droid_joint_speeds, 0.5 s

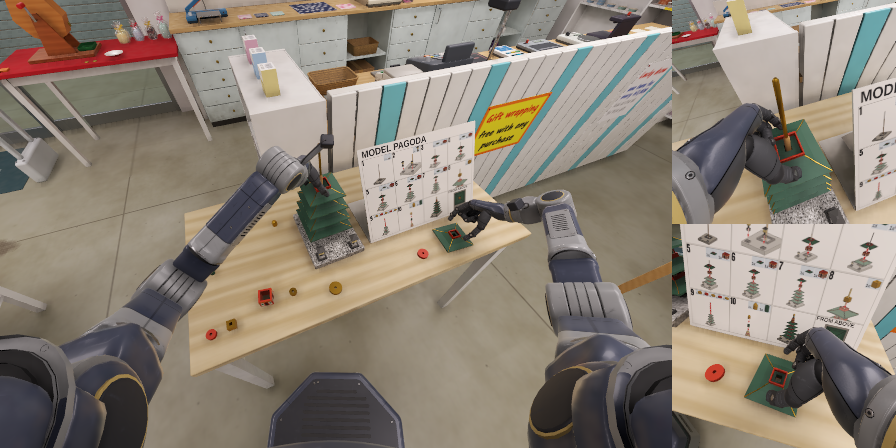R joints 46 59 -45 25 86 -75 -48, 586 -384 61, -16 47 -87, 95 32 0, 45, tips 15 6 124, 15 87 126, 6 44 74, -10 40 66, -21 39 60. L joints 22 51 -57 88 19 -75 77, 621 53 210, 22 -44 -87, -91 -42 -1, 46, tips 15 -5 124, 15 -89 126, 6 -44 72, -10 -40 63, -21 -39 57. Torso joints 565. Base. Camera 110 0 680, 61 1 -79, 1 -100 0

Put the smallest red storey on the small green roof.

[0.00, 0.00, 0.00, 0.01, 0.00, 0.00, 0.00, 0.53, 0.000, 0.000, 0.000, 0.000, 0.000, 0.000, 0.000, 0.000, 0.000, 0.000, 0.000, 0.000, 0.000, 0.000, 0.000, 0.18, 0.01, 0.06, 0.22, 0.20, -0.12, -0.22, 0.51, 0.000, 0.000, 0.000, 0.000, 0.000, 0.000, 0.000, 0.000, 0.003, 0.000, 0.001, 0.002, 0.000, 0.000, 0.005, 0.000, 0.000, 0.000, 0.000]
